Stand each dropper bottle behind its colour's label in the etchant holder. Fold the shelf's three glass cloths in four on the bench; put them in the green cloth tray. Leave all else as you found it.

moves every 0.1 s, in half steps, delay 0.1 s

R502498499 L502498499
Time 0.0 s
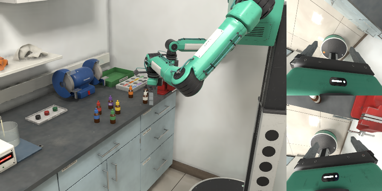C524 R544671710500600500520500598110e634618734 L514667616500600500519500598110e544607529

B503501498
B511504491
L499500498 B521507482
B530510474
B539512467
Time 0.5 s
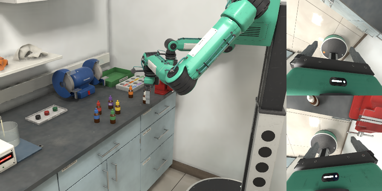C524 R542671713500600500524500597110e633618733 L508667620500600499523501597110e536607531

B546514462
B551515458
B554516455
B554516454
B553516455
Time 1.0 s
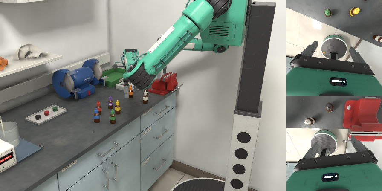C524 R530671726500600500539500592110e624618731 L481667639500600500538500592110e498607546

B549515458
B544513463
B537511469
B528509476
B518506484
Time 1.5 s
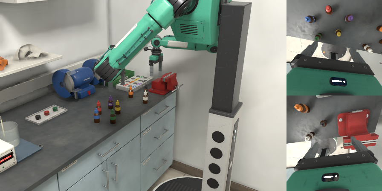C524 R521672739501600500552500586110e616618731 L461668660500600499551500586110e463607566

hold
hold
hold
hold
hold
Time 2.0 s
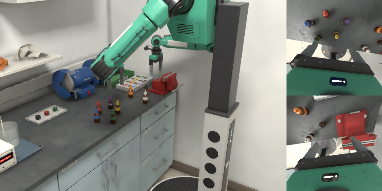C524 R522671740500600500553500585110e615618731 L460667662499600500553501585110e457607570

hold
hold
hold
hold
hold
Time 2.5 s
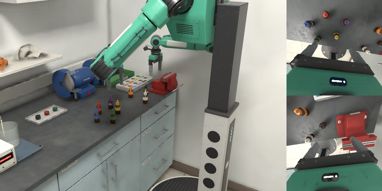C524 R521671741500600500553500585110e614618731 L459667663500600500553501585110e457607571

R491496484 L491484484501500502500
R480496467 L480468467504500505500
R472494451 L470454447506500509500
R467492438 L468444435506500510500
R465492432 L465438432508500510500
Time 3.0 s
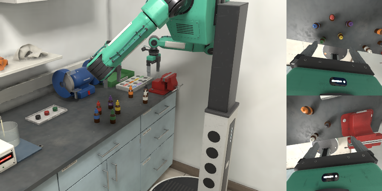C524 R516671733500600500553500585110e611620729 L454659654495600502553501585110e455604563

R465492434 L465438432507500508500
R465492439 L463438435506500509500
R465494439 L464438437506500510500
R464494437 L466438436506500510500e490446426
R465494439 L465438434506500510500
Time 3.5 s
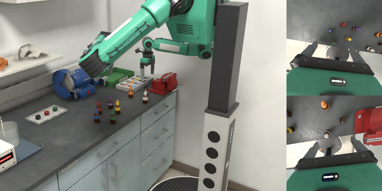C524 R506669715500600500553500585110e600626721 L444642636485598510553500585110e452593541

R464496437 L463436435506500510500
R464498437499500503496 L465438434506500510500
R465498439 L466436436506500510500
R467500440500500500493 L467436438506500510500
R466502440 L467434440506500510500
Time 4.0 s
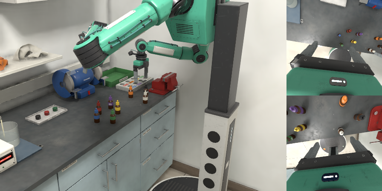C524 R496669697500600500553500585100e588630711 L434625618475596516553500585110e453576519

R465502439500500500495 L466434440506500510500
R465504439 L466432440506500510500
R466506440498500501495 L466430440506500510500
R466504440 L466430442509500512500
R466504440501500502495 L469430443510498513500
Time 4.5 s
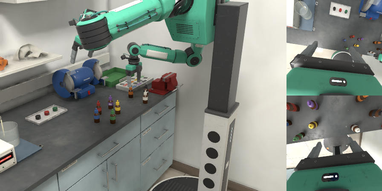C524 R485670680501600500553500585090e576631701 L424606601466592522553500585110e460554500

R465504439 L469428443508498514500
R466506440500500500495 L467428444507500512500
R466506440 L467426444507500512500
R466504440498500501494 L467426444510500513500e565420468
R465504439 L468424446510500513500e566430472
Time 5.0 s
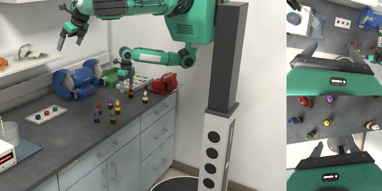C524 R475672663501600500553499585074e565630689 L414586585455585528553500585110e475528487

R468504442e458488471 L471428449507500512500
R482502464501500502500e464486508 L483456468503500507500
Re474486543
R501498504e477482556
R501498502498500501495e472478554 L501496504501500502500
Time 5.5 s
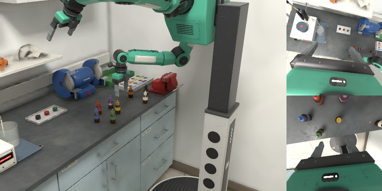C524 R469674653500600501553499585074e555627688 L409575576449580532553500585110e487516483

R489500477e461478526 L490470480504500505500
R474504450498500501495e452480482 L477438453506500510500
R468504435e452482455 L470424441508500514500
R469502439500500500500e457482451 L472426445509500512500
R481502462e465484477 L483452468506500509500
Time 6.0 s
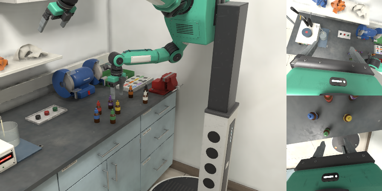C524 R463675642500600500553500585064e545622690 L403562567443574536553500585110e496509481

Re475484512 L495482493
R500498504e479482528 L500496506
R496498495498500501497e478484511 L499486496501500502500
R493500481 L493474483503500503500
R494498479 L496476480
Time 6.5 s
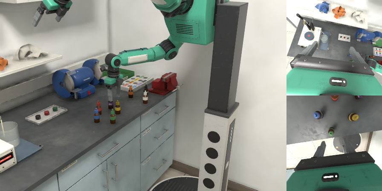C524 R460675639500600500553500585061e538618691 L400557563441572537554500584110e501508480

L502490488501500502500
hold
hold
hold
hold
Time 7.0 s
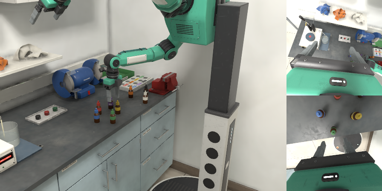C524 R459675637500600500553500585061e537617688 L400555561440571538553500584110e502507479

hold
R504498499
hold
hold
hold
hold
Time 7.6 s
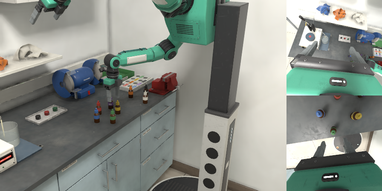C524 R459675636500600500553500585061e537617688 L400555561440571538553500585110e502507479

R505498502 L506496504
R505496502 L508494503
hold
hold
hold
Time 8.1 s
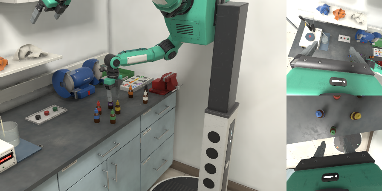C524 R459675637500600500553500585061e537617689 L400554562440571538553500584110e502507479

hold
L503500501
L504504500
Re496508500 L504508500e496512501
Re494514500 L505512502e496520501
Re494516500 L503514503e496522501
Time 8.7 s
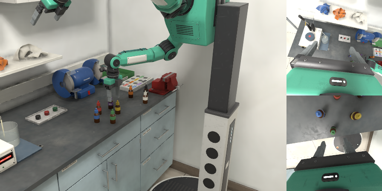C524 R459675637500600500553500585061e537618689 L400556562440571538553500584110e502508479

R503496501e494516500 L503518501e496524501
Re494520500 L504522500e498528501
Re492524501 L504526500e498532501
Re490526502 L504528500e496534501
Re490528502 L504530500e496536501
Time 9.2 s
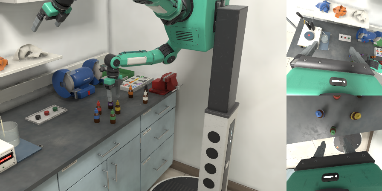C524 R459675637500600500553500585061e536624690 L400563562440571538554500584110e502515479

Re490530502 L503534501e496540501
Re489530500 L503536501e496542500
R503496501e489530500 L504538500e496540500
Re487530501 L504540500e498540501
Re487532501 L505540502e496542501
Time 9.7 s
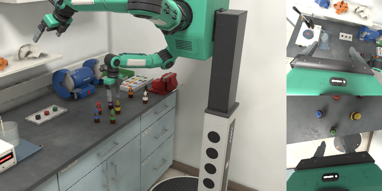C524 R459675637500600500553500585061e534633691 L400574562440571538554500584110e502525479

Re487532499 L505540502e496544500
Re487530499 L504542500e496544500
Re487530499 L503542501e496542500
Re486530497 L503540501e496542501
R503500501e486530497 L503538501e496544501
